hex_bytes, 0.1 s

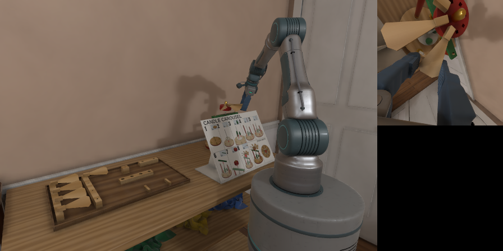R 334 225 1368, -18 89 41, 12 -39 91, 44. Base. Camera 507, 0 25 97, 100 0 0

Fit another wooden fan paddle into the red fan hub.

81879F7E27B57A08E99D3800800800
